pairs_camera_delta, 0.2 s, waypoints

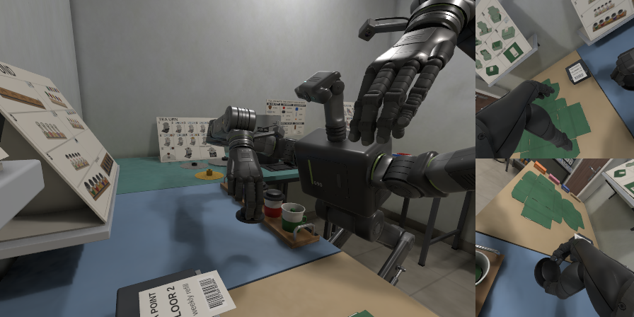R 28 114 509, -3 98 19, 14 19 -97, 41, tips 16 18 124, 23 74 125, 6 73 125, -10 40 60, -21 39 54. L 201 -37 313, -4 98 22, 82 -9 56, 96, tips 15 12 123, 21 -106 124, 4 -106 125, -13 -107 122, -28 -104 102. Base. Camera 327, 3 -98 -21

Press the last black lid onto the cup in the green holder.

R: position x=+86 y=-20 z=+54 rotation rx=+0.2 ry=-2.9 rz=-0.6 grip=-14 thumb thumb_x=+1 thumb_y=+11 thumb_z=-2 index index_x=-1 index_y=-6 index_z=-1 middle middle_x=+0 middle_y=-7 middle_z=-2 ring ring_x=-1 ring_y=+2 ring_z=-4 little little_x=+0 little_y=+1 little_z=-1 | L: position x=+0 y=+0 z=+0 rotation rx=-0.2 ry=+0.0 rz=-0.4 | base forward=+0 left=+0 turn_left=+0.0
